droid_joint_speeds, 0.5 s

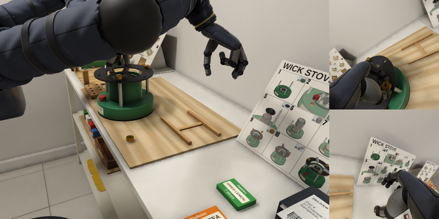R joints 117 50 -106 93 71 -87 80, 609 -331 261, 0 1 -100, 77 -64 0, 56, tips 15 11 124, 24 82 125, 6 82 126, -10 40 66, -21 39 60. L joints 111 17 -100 121 71 -90 113, 441 -3 185, 1 -1 -100, -99 -14 -1, 17, tips 15 -29 125, 24 -61 126, 6 -60 125, -10 -43 56, -22 -42 50. Torso joints 631. Base. Camera 103 -832 479, 49 76 -43, 85 -53 2

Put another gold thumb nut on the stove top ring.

[0.00, 0.00, 0.00, 0.00, 0.00, 0.00, 0.00, 0.42, 0.000, 0.000, 0.000, 0.000, 0.000, 0.000, 0.000, 0.000, 0.000, 0.000, 0.000, 0.000, 0.000, 0.000, 0.000, -0.09, 0.55, -0.02, 0.01, 0.21, 1.19, -2.10, 0.98, 0.000, 0.000, 0.000, 0.000, 0.000, 0.000, 0.000, 0.000, 0.000, 0.000, 0.000, 0.000, 0.000, 0.000, 0.000, 0.000, 0.000, 0.000, 0.000]
